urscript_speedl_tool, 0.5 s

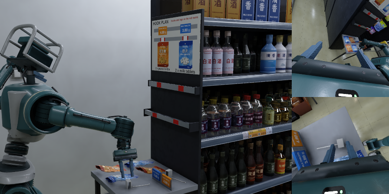R -89 587 1416, 15 87 -48, -95 0 -31, 35. L -634 164 1911, 87 49 2, 18 -29 -94, 110. Base. Camera 649, 0 15 99, 100 0 0

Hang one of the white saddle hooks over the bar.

speedl(in_tool([-0.001, 0.001, 0.030, 0.00, 0.00, 0.00]), a=5) # right
rq_move(174) # right
speedl(in_tool([0.000, 0.000, 0.000, 0.00, 0.00, 0.00]), a=5) # left
rq_move(0) # left
set_base([0.000, 0.000, 0.000])
